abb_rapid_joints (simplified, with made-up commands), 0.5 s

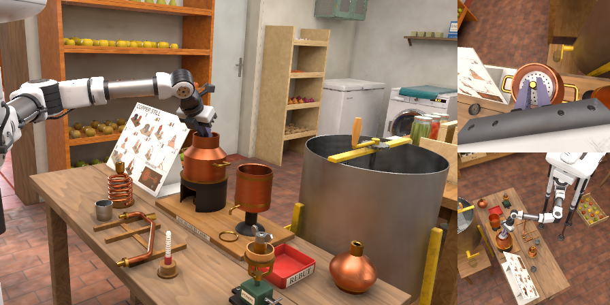R joints -28 94 83 88 116 72 -53, 916 -186 256, 62 -12 -78, -19 -98 0, 13. Torso joints 594. Base. Camera -240 -615 567, 92 28 -28, 31 -95 6
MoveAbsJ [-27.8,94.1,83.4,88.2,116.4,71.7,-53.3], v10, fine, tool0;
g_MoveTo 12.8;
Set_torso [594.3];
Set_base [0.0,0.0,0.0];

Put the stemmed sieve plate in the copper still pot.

MoveAbsJ [-27.8,94.1,83.4,88.3,116.4,71.8,-53.3], v10, fine, tool0;
g_MoveTo 31.8;
Set_base [0.1,0.2,0.0];
